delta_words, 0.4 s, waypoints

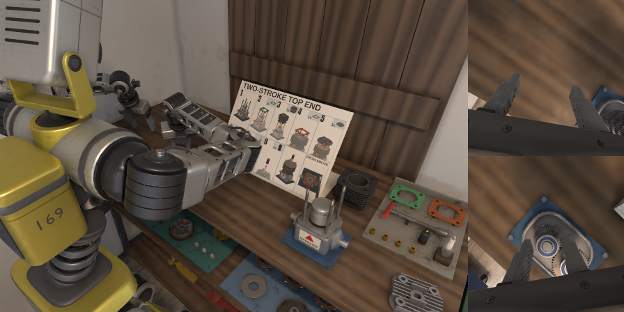R -194 590 913, -8 94 34, 97 0 25, 38. L -350 565 1030, 12 94 32, 94 0 -34, 70. Base. Camera 679, -1 57 82, 100 1 0

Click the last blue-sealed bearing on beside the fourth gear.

R right 1 down 6 near 2 L right 0 B500500500
